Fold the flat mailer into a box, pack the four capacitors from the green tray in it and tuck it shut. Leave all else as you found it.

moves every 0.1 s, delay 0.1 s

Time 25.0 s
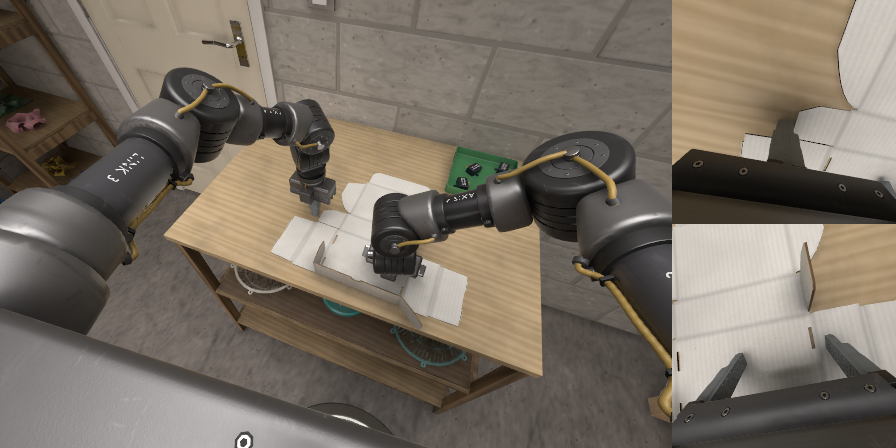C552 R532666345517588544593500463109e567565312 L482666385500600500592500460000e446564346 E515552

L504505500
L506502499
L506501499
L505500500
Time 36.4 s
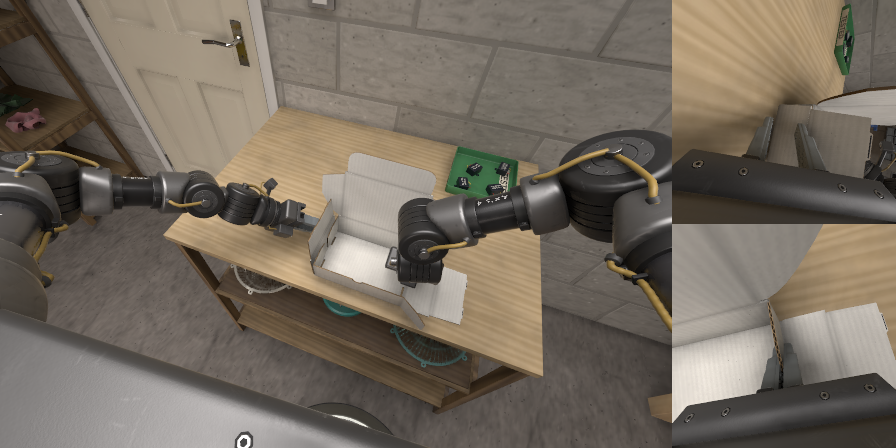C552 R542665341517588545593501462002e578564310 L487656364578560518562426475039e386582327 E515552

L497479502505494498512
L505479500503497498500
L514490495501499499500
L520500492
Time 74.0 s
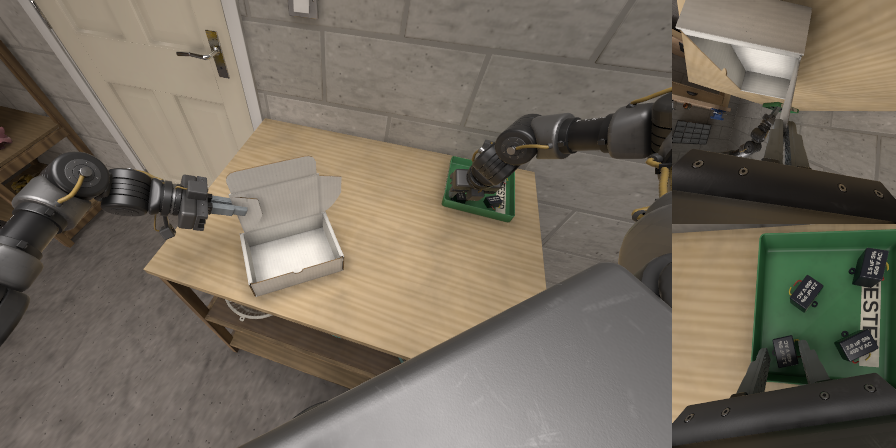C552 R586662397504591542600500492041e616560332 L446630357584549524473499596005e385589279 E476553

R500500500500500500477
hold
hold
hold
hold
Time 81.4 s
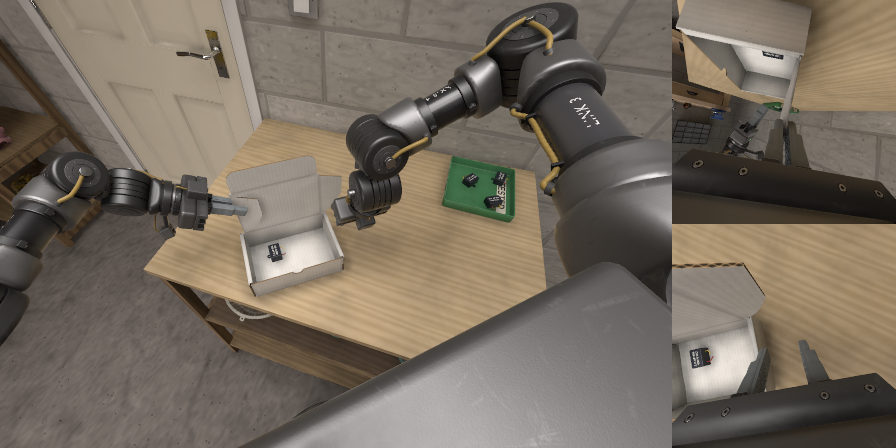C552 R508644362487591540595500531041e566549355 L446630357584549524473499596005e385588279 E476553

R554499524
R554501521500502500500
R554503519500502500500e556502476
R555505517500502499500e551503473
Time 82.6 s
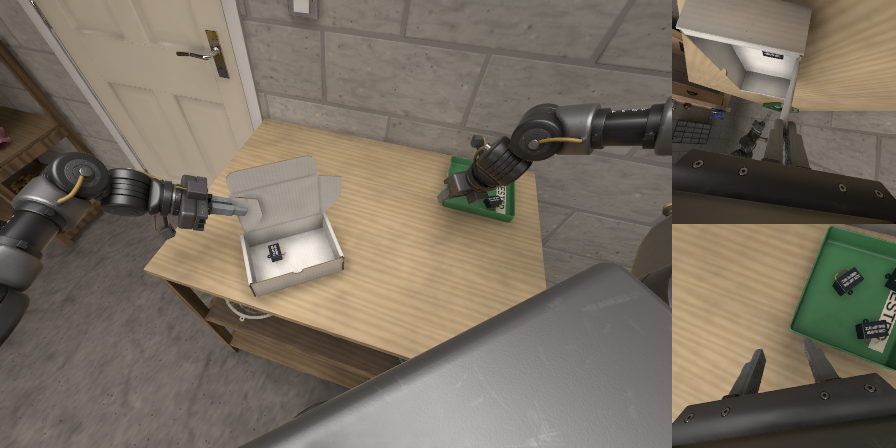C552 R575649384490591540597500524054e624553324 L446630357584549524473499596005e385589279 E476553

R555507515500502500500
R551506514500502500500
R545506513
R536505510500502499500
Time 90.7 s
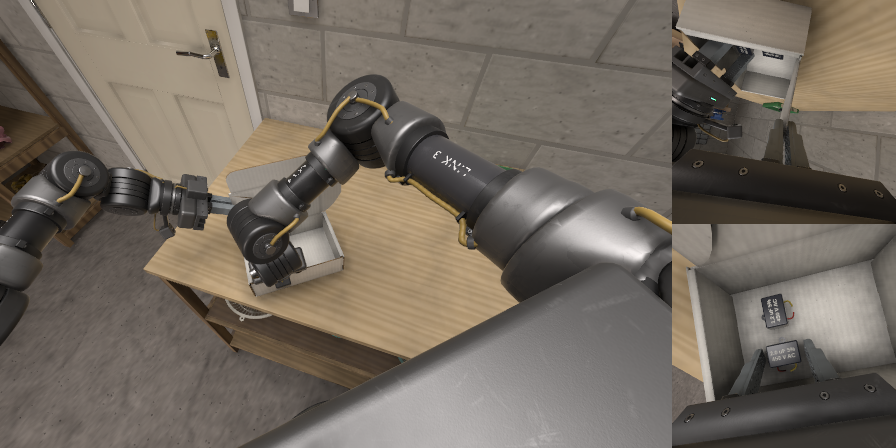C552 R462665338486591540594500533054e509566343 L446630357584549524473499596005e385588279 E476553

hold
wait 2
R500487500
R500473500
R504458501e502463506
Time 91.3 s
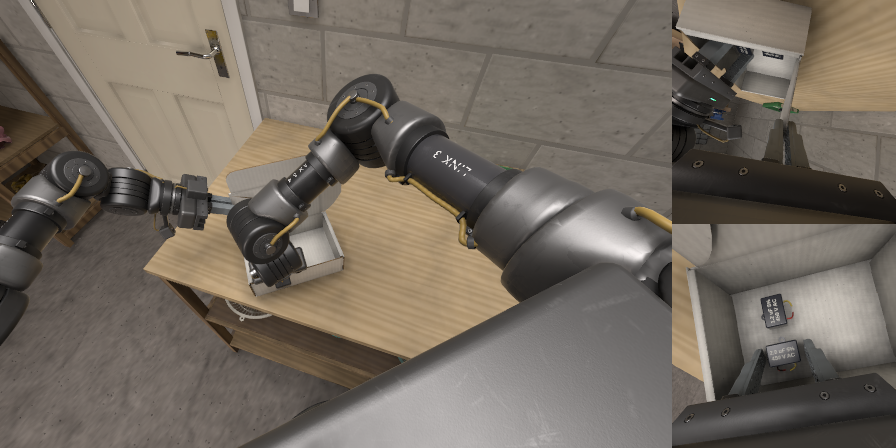C552 R463664337486591540594500533054e509565344 L446630357584549524473499596005e385588279 E476553

R511453502e503450504
R523460510e517454509
R535475518e532469514
R545490526
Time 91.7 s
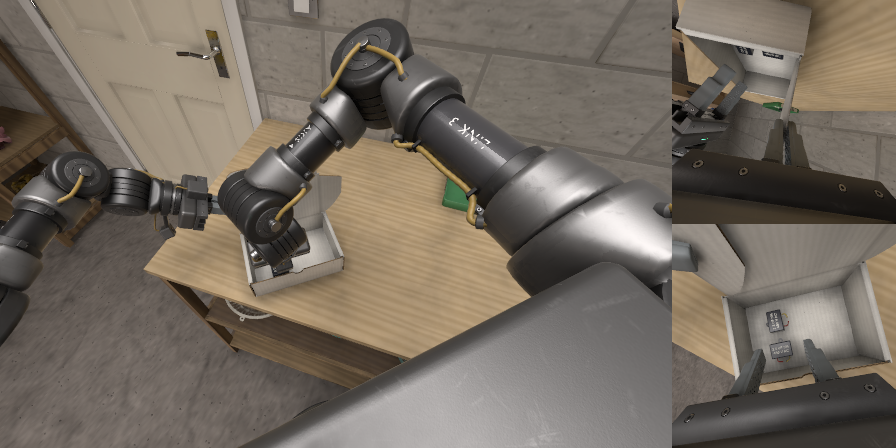C552 R467647339486591540594500533054e512549346 L446630357584549524473499596005e385589280 E476553

R548499530e560499520
R550502533e568507519
R550502532500499500500e573506514
R551501531500497500500e573501509
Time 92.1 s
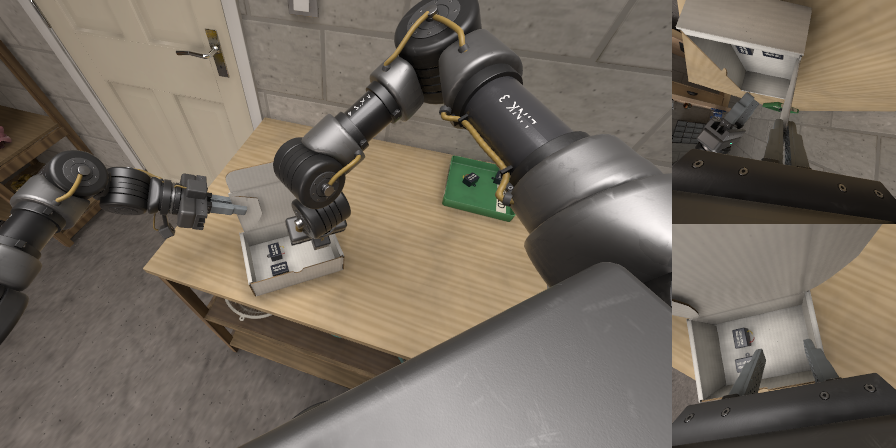C552 R485644350486591540594500533054e534546354 L446630357584549524473499596005e385588279 E476553

R552501528500496500500
R553498528500497500500
R553498526500497500500
R553498525500497500500
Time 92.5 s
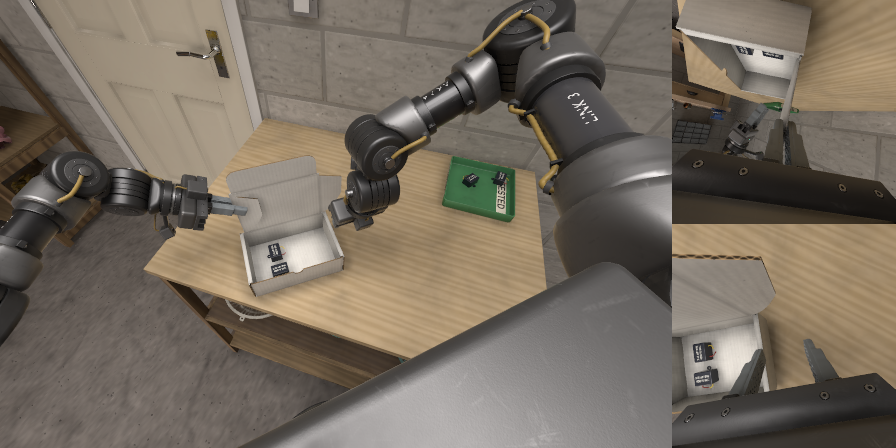C552 R506644362484591539593500537054e564547355 L446630357584549524473499596005e385589279 E476553

R553498526500496500500
R552500527500496500500e564502476
R551503528500496500500e557505474
R550505529500496500500e551509473
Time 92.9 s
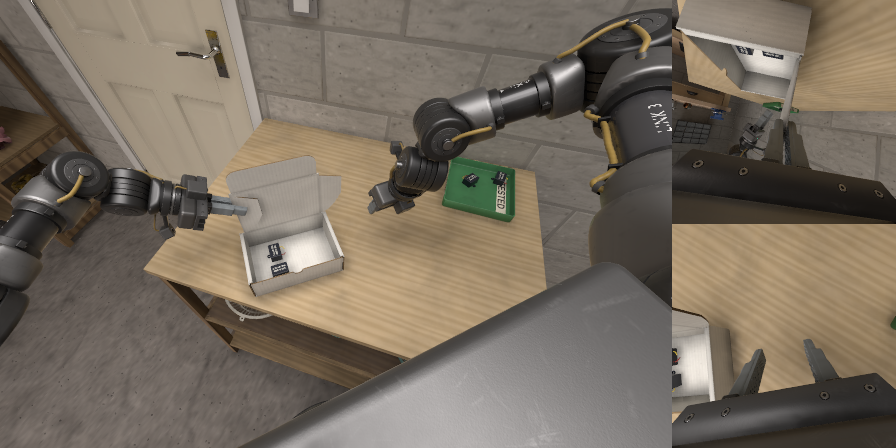C552 R527644372483591538591500541054e593548347 L446630357584549524473499596005e385588279 E476553

R550507530500497500500e542508473
R550507531500497500500
R549508531500496500500
R549507531501496500500
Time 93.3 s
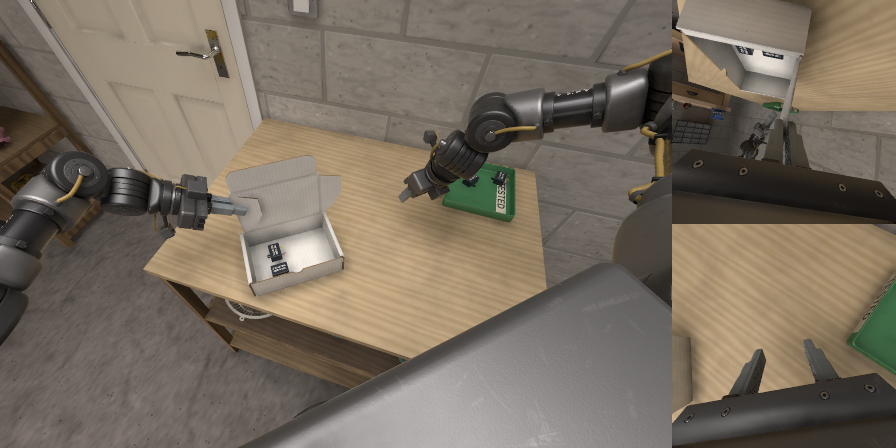C552 R548646384481591537589500545054e610551337 L446630357584549524473499596005e384588279 E476553

R550508531501497499500
R549507530500497499500
R549507531500497500500
R549507531500497500500
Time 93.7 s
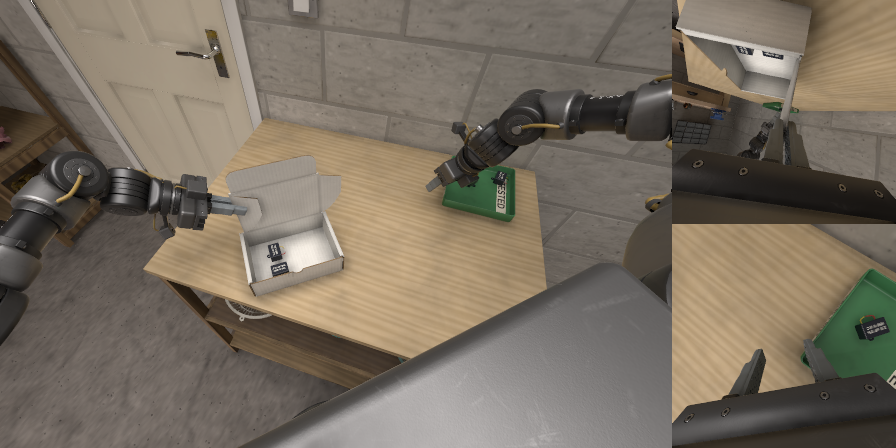C552 R568649396479591536587500550054e617553331 L446630357584549524473499596005e384588279 E476553

R550508530500497500500
R546507528500496500500
R541507525501496500500
R531505520501497499500
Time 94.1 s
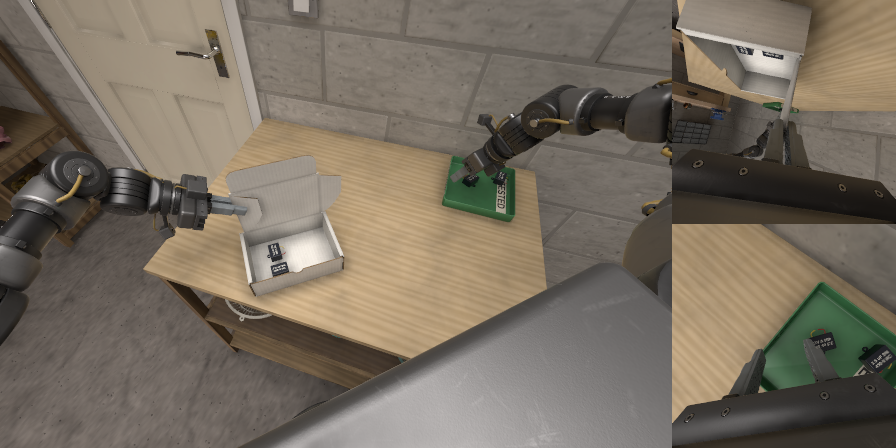C552 R588652408477591535584501554054e617556332 L446630357584549524473499596005e385588279 E476553

R523503515501497499500
R512501509
hold
hold
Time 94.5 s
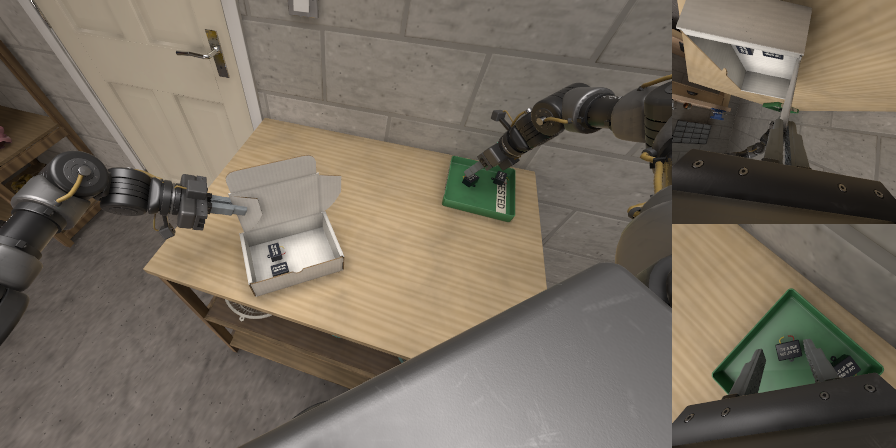C552 R598653414476591535582500558054e613558334 L446630357584549524473499596005e385588279 E476553

hold
R499507500
R500515501
R500522500
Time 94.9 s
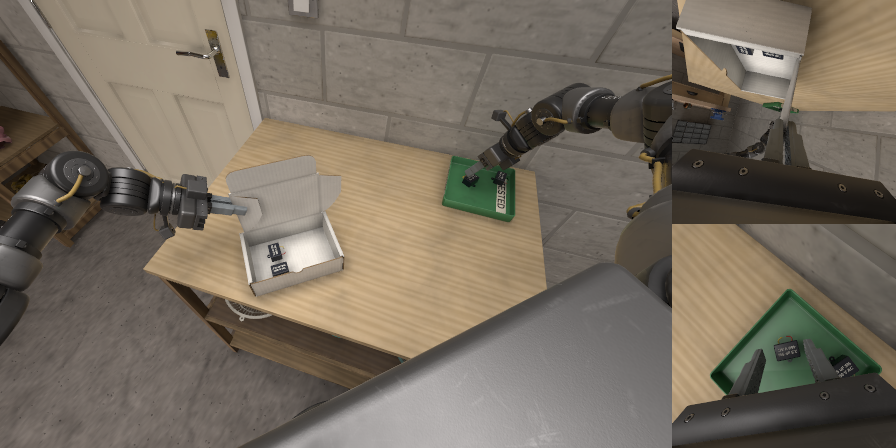C552 R598654415476590535582500558054e613559335 L446630357584549524473499596005e385588279 E476553

R499523501
R500520500
R500515500
R500508500
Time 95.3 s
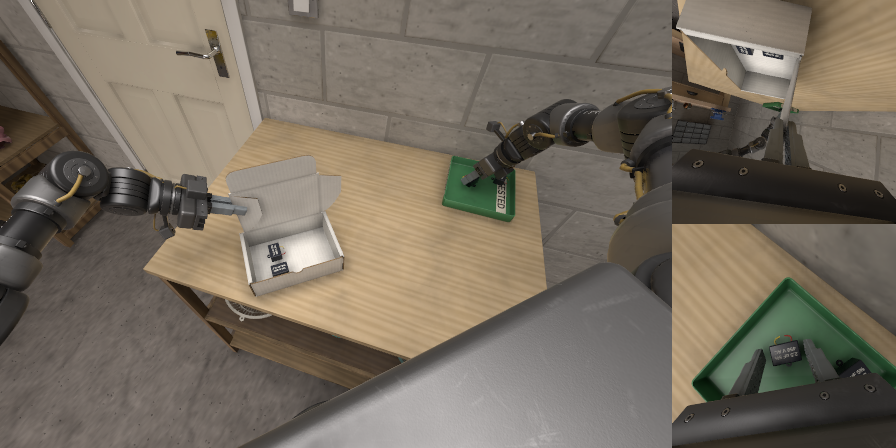C552 R598663414476591535582500558054e610564336 L446630357584549524473499596005e385588279 E476553

hold
hold
R499500500500500500477
hold
hold
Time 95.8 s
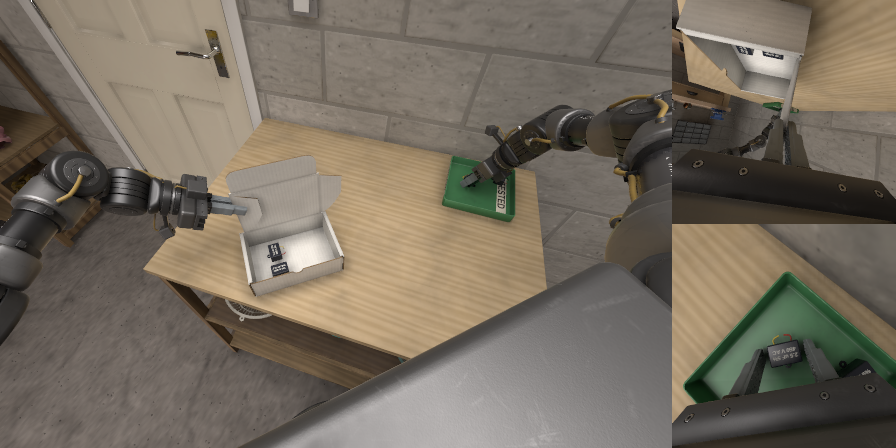C552 R598665414476591535582500558054e609566337 L446630357584549524473499596005e385588279 E476553

hold
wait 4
R500499501
R500492501
R500484501
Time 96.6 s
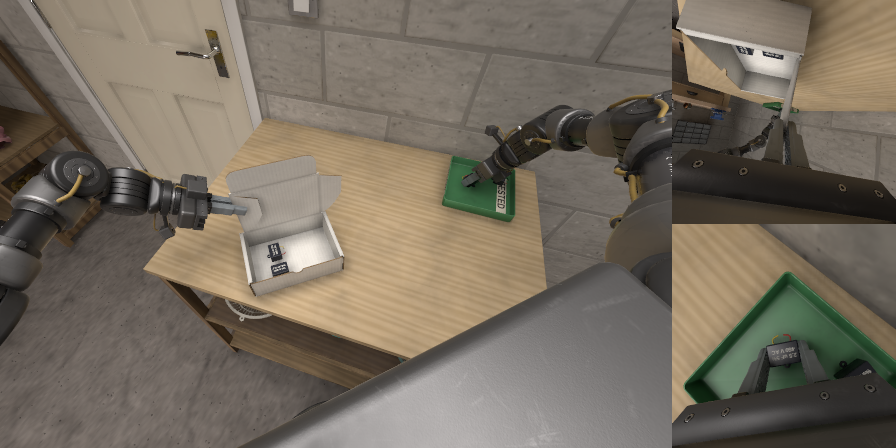C552 R598665414476591535582500558039e609566337 L446630357584549524473499596005e385588279 E476553

R500474500
R499470500499500500500
R499478500
hold
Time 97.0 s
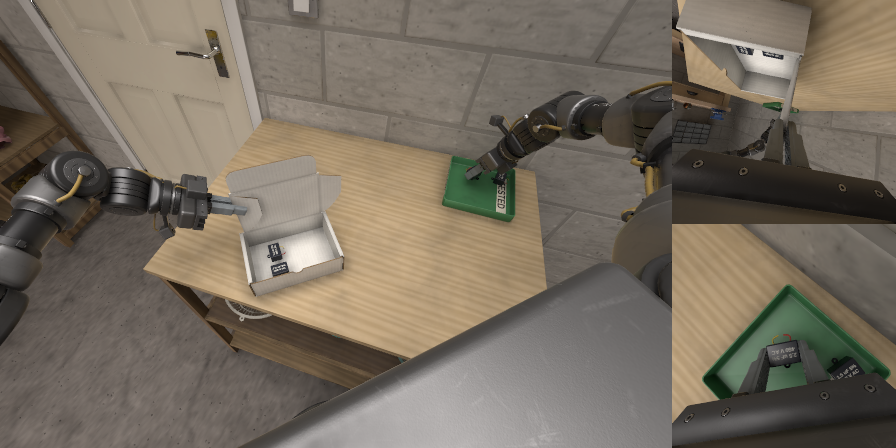C552 R598656415476591535582500557039e613560335 L446630357584549524473499596005e385588279 E476553

hold
hold
hold
R489495494500502500500
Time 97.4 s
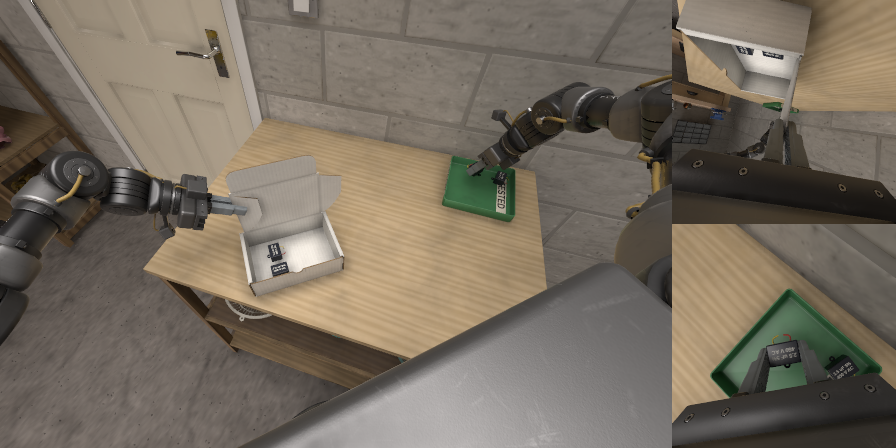C552 R598654414476591534582500557039e613559335 L446630357584549524473499596005e385588279 E476553

R478490487500504500500
R464485479500505500500
R456483474500505500500
R451484471500505500500e510489491
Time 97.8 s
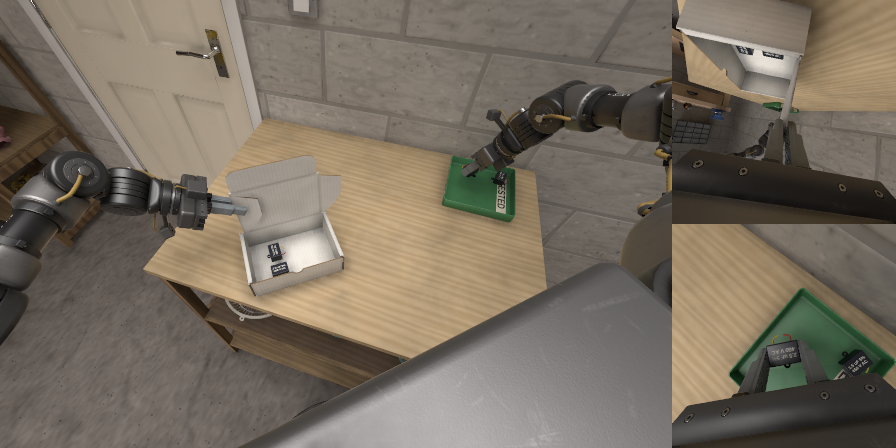C552 R590650410478591536584500554039e617556332 L446630357584549524473499596005e385588279 E476553

R450487470500505500500e504491497
R449492469499504500500e497494503
R448495469499504500500e492497508
R448498469500504500500e487499512
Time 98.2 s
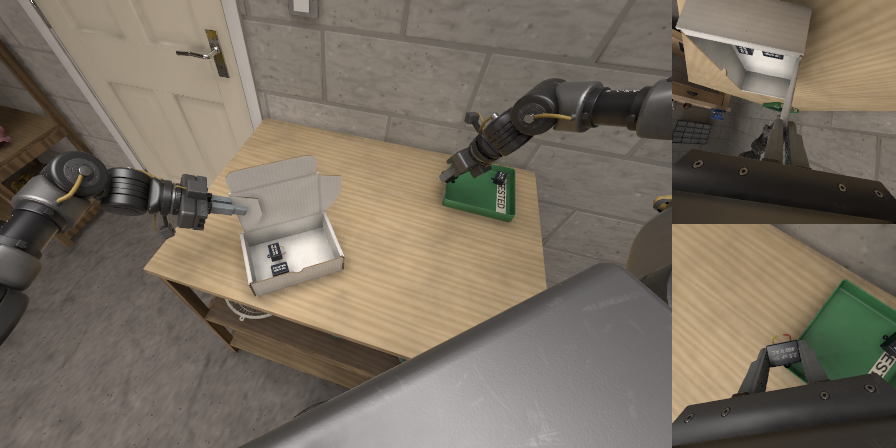C552 R570645398480591537588499548039e619553330 L446630357584549524473499596005e385589279 E476553

R448499469500505501500e482498516
R448500469500505501500
R448499469499505500500
R447499469499505500500
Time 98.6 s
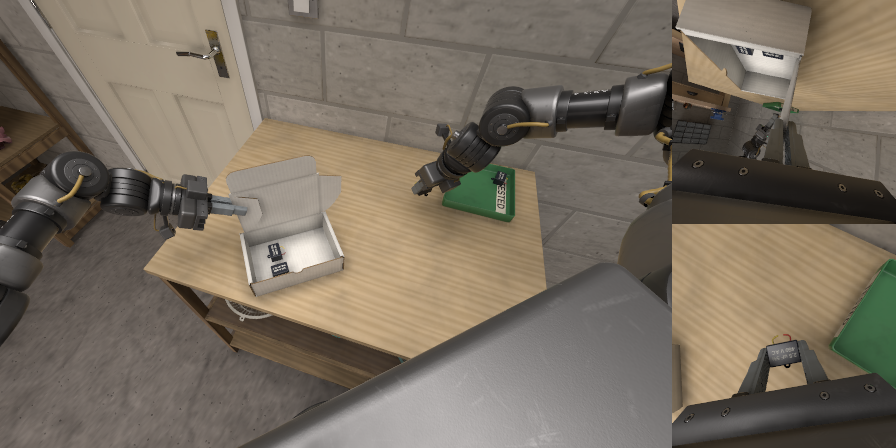C552 R550644385482590539591500542039e612552336 L446630357584549524473499596005e385589279 E476553

R448499470499505500500
R447500470500505500500e444496530
R447501472500504500500
R446501474500503500500
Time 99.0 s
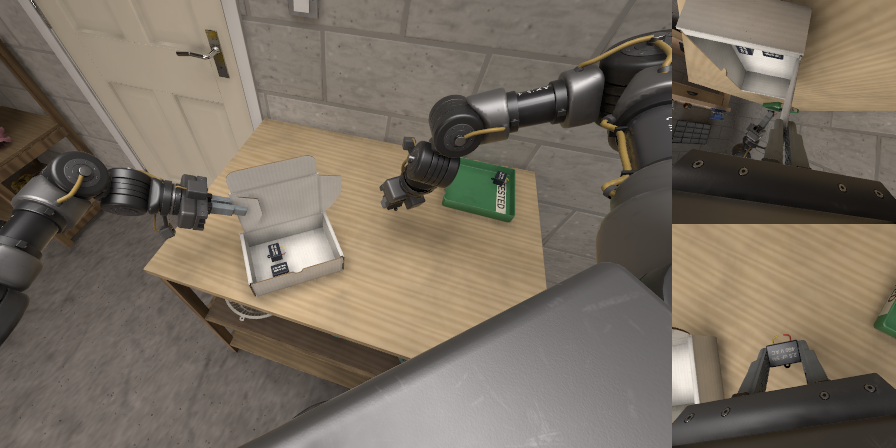C552 R529644373485591540594500535039e594552347 L446630357584549524473499596005e385589279 E476553

R445501475
R444501475e426498515
R444501477e425496509
R443500480
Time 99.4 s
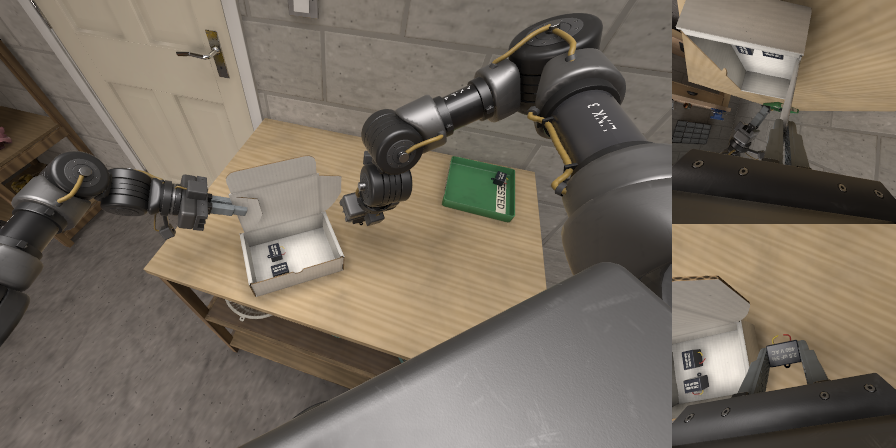C552 R507644362486591540594500533039e566551355 L446630357584549524473499596005e385589279 E476553

R444501484
R451511490
R460524496
R472540503
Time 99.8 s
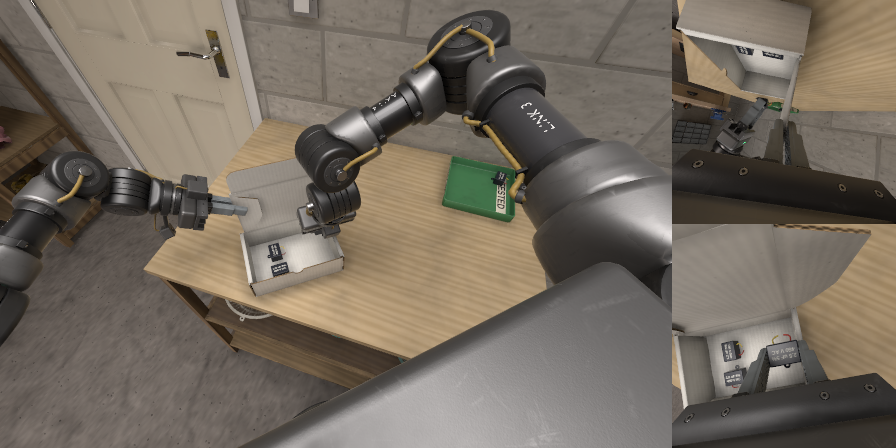C552 R486646355486591540594500533039e540552355 L446630357584549524473499596005e385589279 E476553

R483548507
R493540506
R498524503
R500511501e499505499
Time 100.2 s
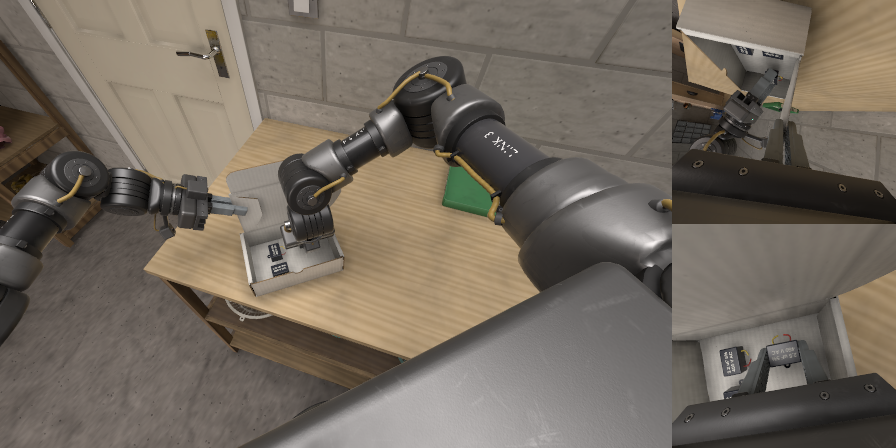C552 R477662356486591540594500533039e533565352 L446630357584549524473499596005e385588279 E476553

R501507501500500500515
hold
hold
hold
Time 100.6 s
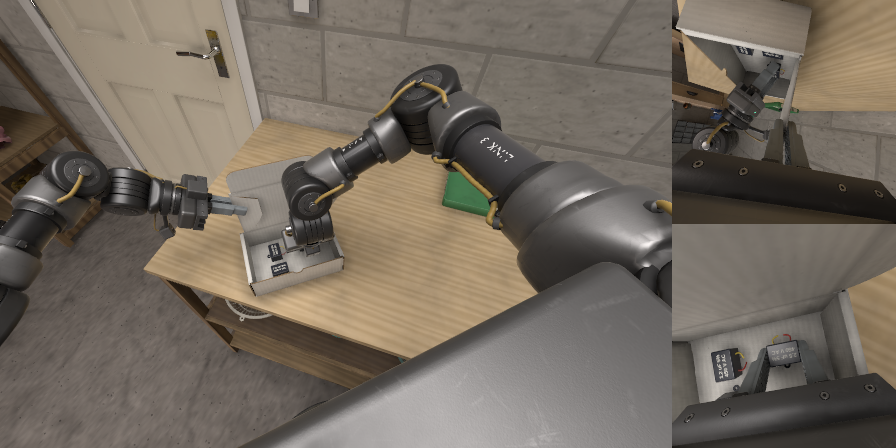C552 R477665357486591540594500533040e532567352 L446630357584549524473499596005e385589279 E476553

hold
hold
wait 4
R501489496
R504476491
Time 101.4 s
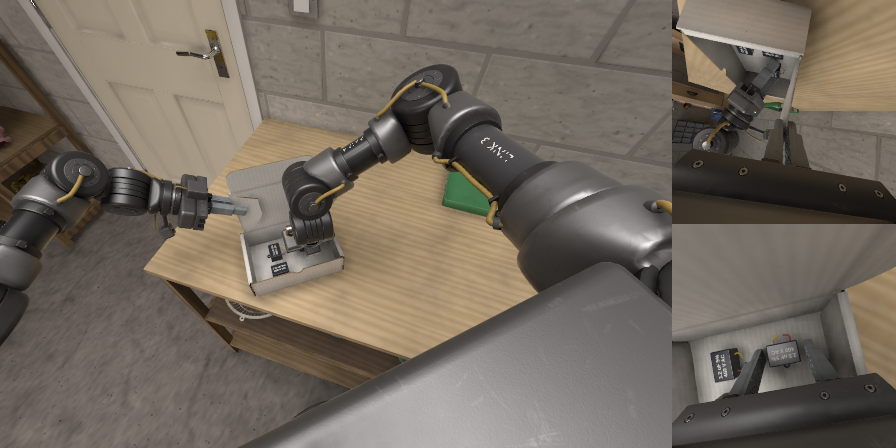C552 R477665357486591540594500533054e532567352 L446630357584549524473499596005e385588279 E476553

R508460489
R513454491
R524459499
R535473507
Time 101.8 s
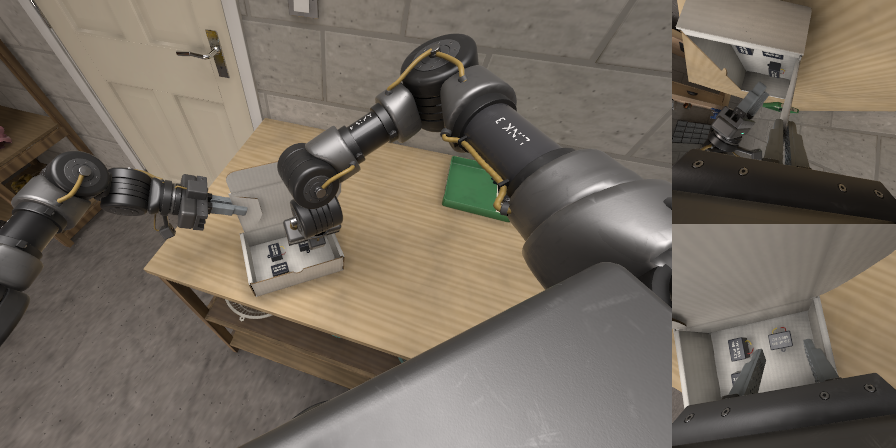C552 R481649353486590540594500533054e534557354 L446630357584549524473499596005e385589279 E476553

R546488515e550486507
R552497519
R554501522500502500500
R554499524500505500492
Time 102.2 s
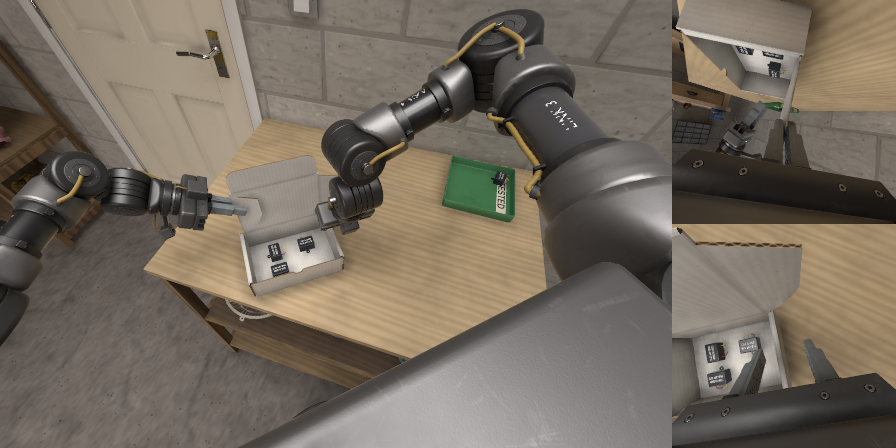C552 R500644359486591540594500533054e553551356 L446630357584549524473499596005e385589279 E476553

R554498525500508500500
R554498525500509499500e555497488
R554499525500510500500e553496487
R554500526500511500500
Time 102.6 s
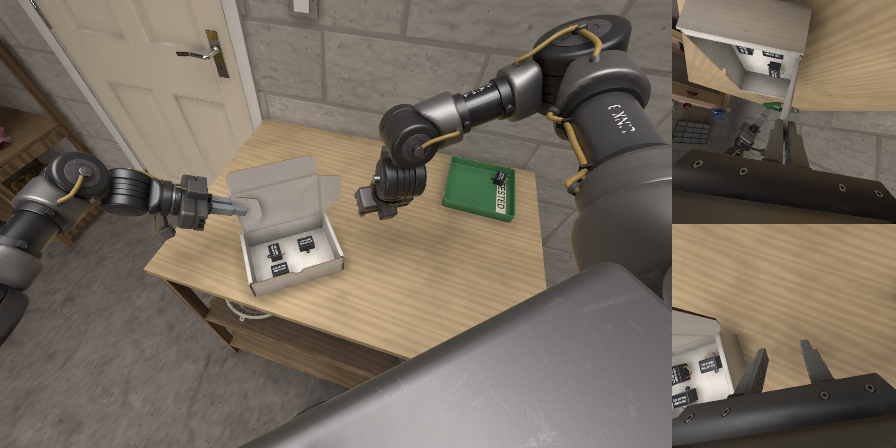C552 R521644368491591541597500523046e578551353 L446631357584549524473499596005e385589279 E476553

R554503526500511500500
R554504527500511500500
R553506526500510500500
R553506526500510500500e534501481
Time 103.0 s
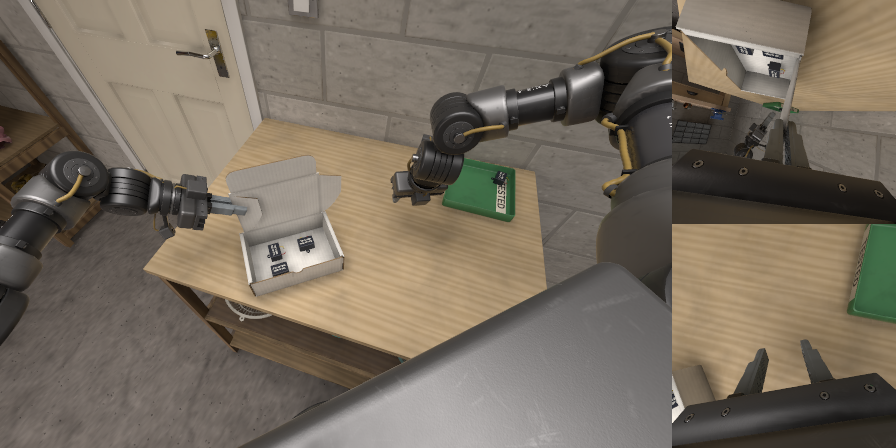C552 R543645379497591542600500507046e597551345 L446630357584549524473499596005e385588279 E476553

R553506526500510499500
R553506526500511499500
R553506526500511500500
R554506526500511500500
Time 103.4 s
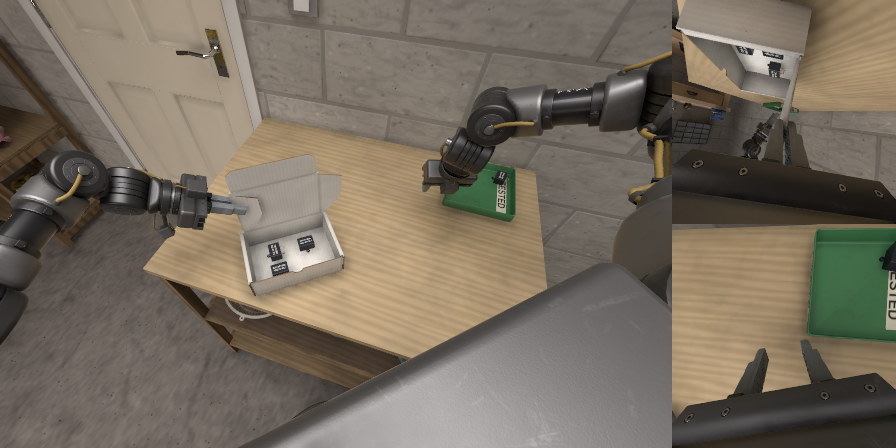C552 R565647389503591542600500493046e609552338 L446630357584549524473499596005e385588279 E476553

R553506526500510500500
R552506526501510500500e510501492
R553506526501511500500
R552505526501511500500
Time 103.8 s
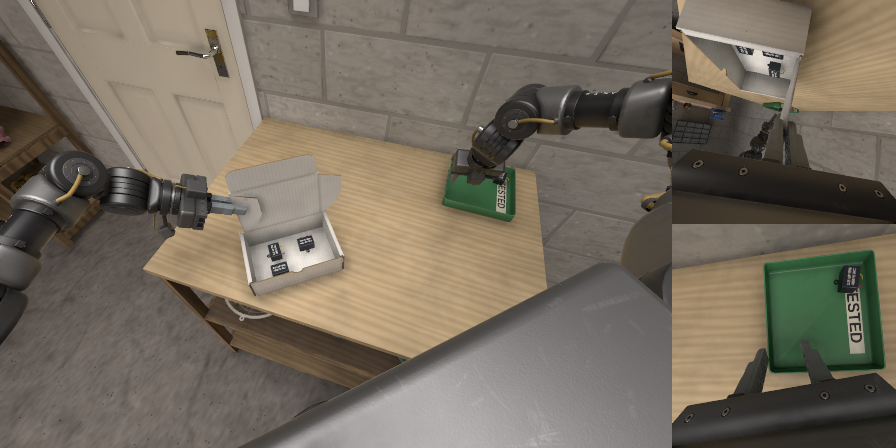C552 R586649400509591541598500479046e616554333 L446630357584549524473499596005e384589279 E476553

R553506525500511499500
R552506525500510499500
R549506523500510500500
R543505521500511500500
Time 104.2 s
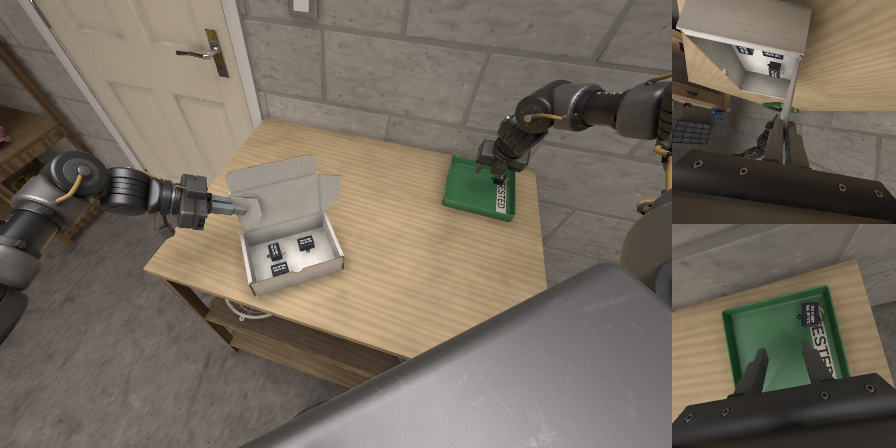C552 R608652410515591539594500465046e615556333 L446630357584549524473499596005e385588279 E476553

R533503517501511499500
R524502512500510499500
R513501507500506500500
hold
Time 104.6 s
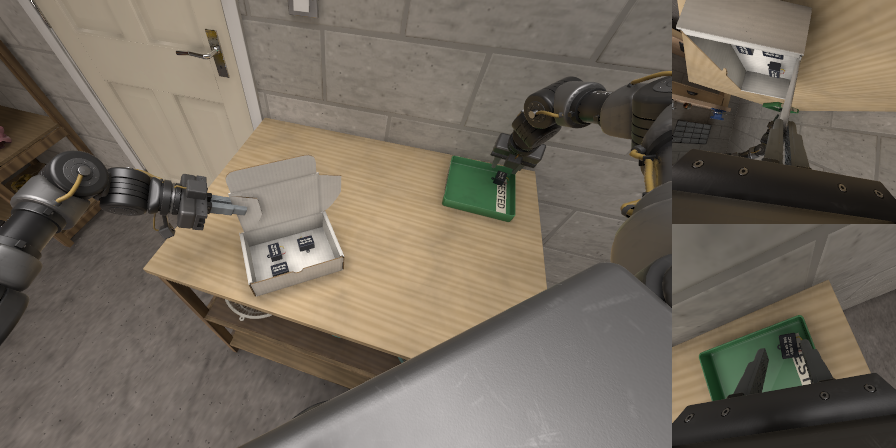C552 R621653416520591537588500452046e611559336 L446630357584549524473499596005e385588279 E476553

hold
hold
R500506500500501499494
R500513501500502499500
R500521501
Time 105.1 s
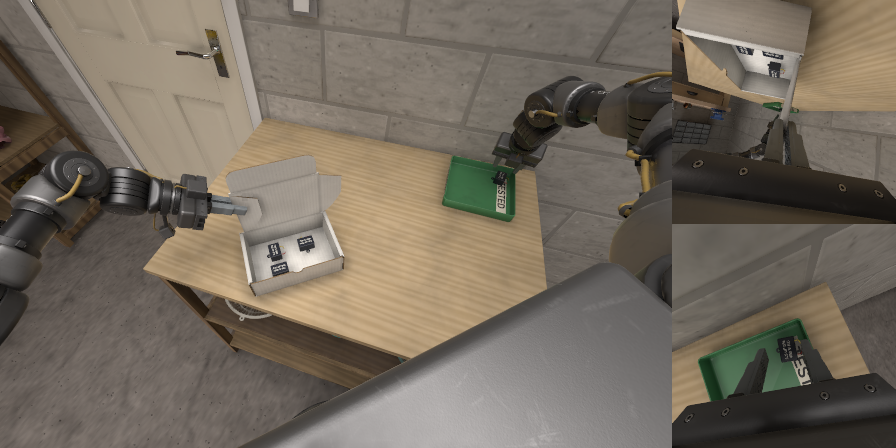C552 R621654416521591537587500451046e610560337 L446630357584549524473499596005e385588279 E476553

R500523501
R499516500
R499506500
hold
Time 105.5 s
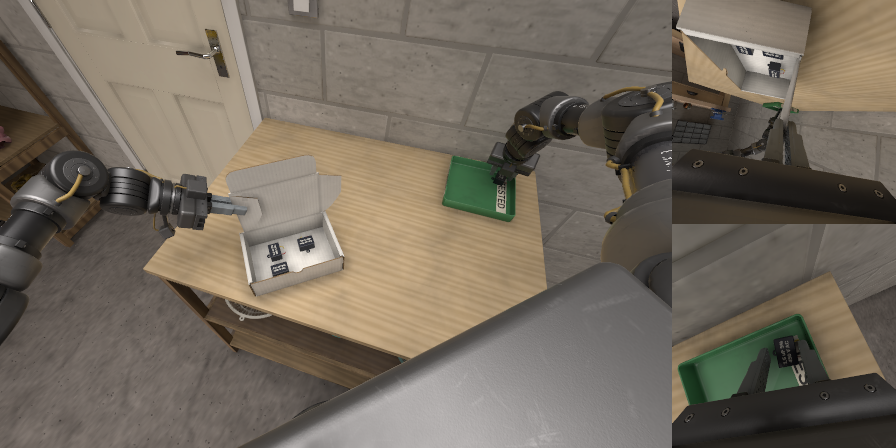C552 R621662416522591536586499450040e606565339 L446630357584549524473499596005e385588279 E476553

R500500500500500500478
hold
hold
hold
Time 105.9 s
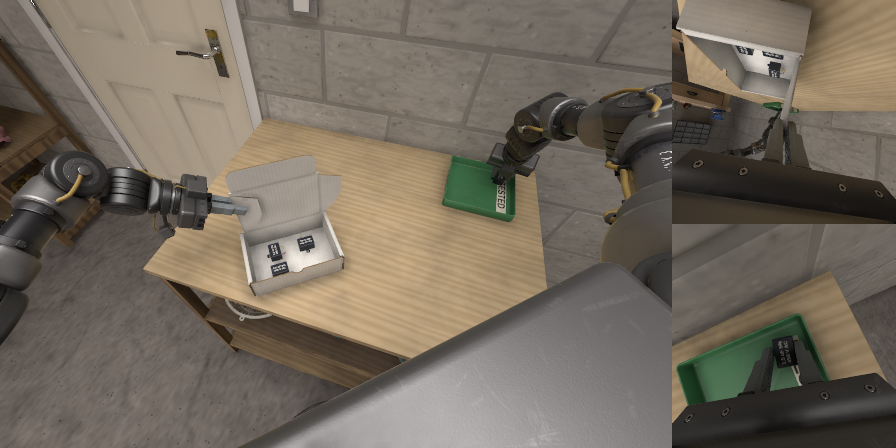C552 R621662417522591536586500450027e606565339 L446630357584549524473499596005e385588279 E476553

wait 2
R500499500
R500493500
R500486500e504488499
R500477500
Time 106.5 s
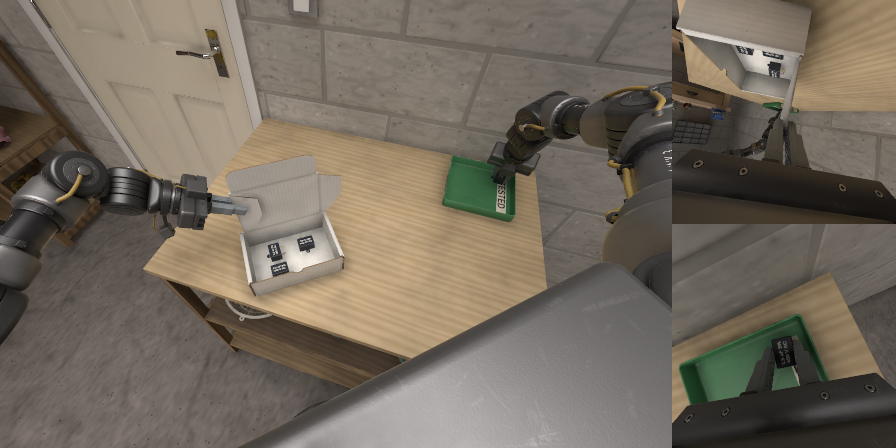C552 R621660416522591537586500450027e607565339 L446630357584549524473499596005e385588279 E476553

R499473501
R499481500
R500492501
hold
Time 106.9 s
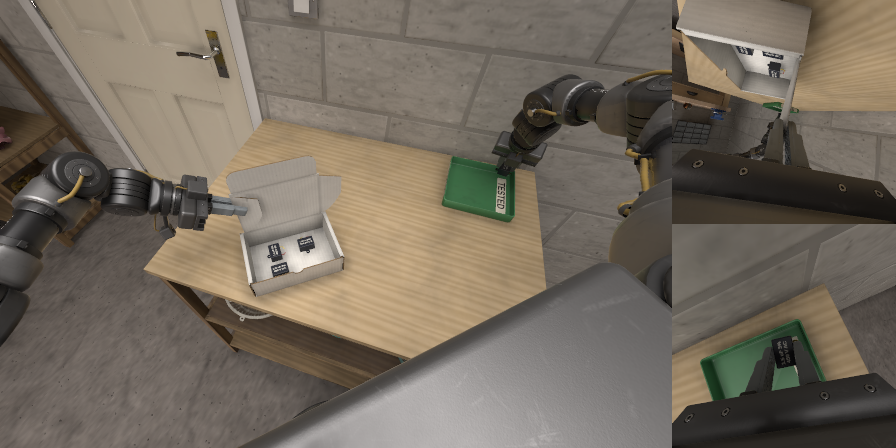C552 R621652416522591536586500450027e609559338 L446630357584549524473499596005e385589279 E476553

hold
hold
R488496495500495500500
R475493489500490500500
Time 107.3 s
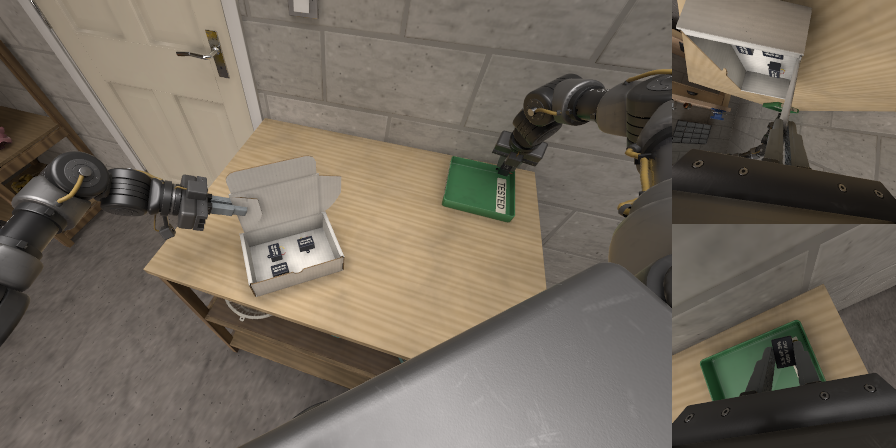C552 R621652416522591536587500450027e609559338 L446630357584549524473499596005e385589279 E476553

R461488482500487500500
R453485478500486501500
R447484476500486501500
R446486475499487500500e507489494 Le501500502
